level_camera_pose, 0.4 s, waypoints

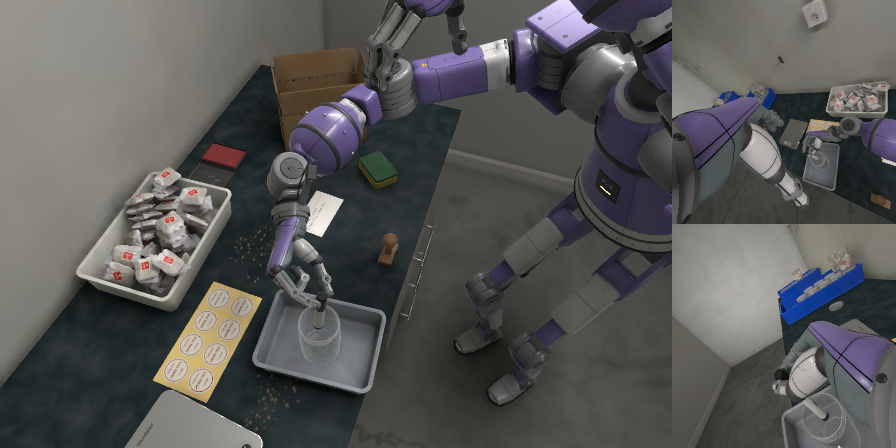R -31 673 362, 65 41 -64, -70 0 -71, 5, tips 15 33 124, 16 60 125, 7 45 63, -10 43 56. L 91 314 477, 0 100 0, 90 0 43, 96, tips 15 12 123, 21 -106 124, 4 -106 125, -13 -107 122. Camera 901, -1 80 60, 100 1 0
R492668341565541436430500429005t500500500i500500500m500500500r500500500 L523578369500600500590500543096t500500500i500500500m500500500r500500500

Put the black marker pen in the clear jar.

R491685343565541436430500429000t502515495i502485495 L523579369
